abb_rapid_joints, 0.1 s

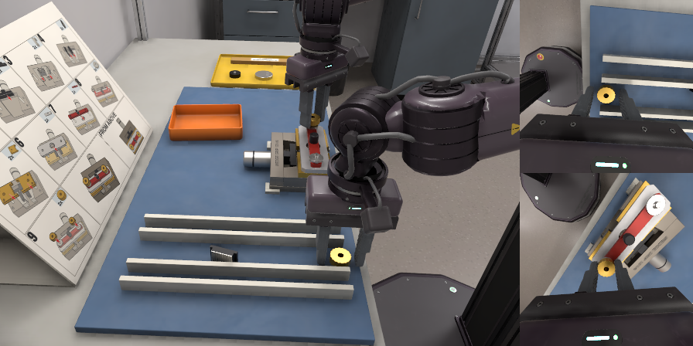R joints 10 0 -21 79 -63 -86 -49, 420 -43 90, 0 0 -100, 74 68 0, 27. L joints -8 7 3 87 -33 -77 -59, 391 245 29, 0 0 -100, 100 0 0, 42. Torso joints 945. Base. Camera 490 641 450, 3 -81 -59, -100 -5 2
T_ROB_R: MoveAbsJ [10.2,-0.2,-20.9,78.7,-62.5,-86.1,-49.4], vmax, fine, tool0;
T_ROB_R: g_MoveTo 26.9;
T_ROB_L: MoveAbsJ [-8.1,7.0,3.0,87.0,-33.4,-76.7,-59.2], vmax, fine, tool0;
T_ROB_L: g_MoveTo 41.9;
Set_torso [945.4];
Set_base [0.0,0.0,0.0];

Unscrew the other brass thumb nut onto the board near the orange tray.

T_ROB_R: MoveAbsJ [12.8,0.9,-22.5,77.0,-71.1,-84.0,-68.8], vmax, fine, tool0;
T_ROB_R: g_MoveTo 0.0;
T_ROB_L: MoveAbsJ [-8.2,7.0,3.0,87.2,-33.5,-76.8,-59.2], vmax, fine, tool0;
Set_base [-0.1,-0.2,0.0];
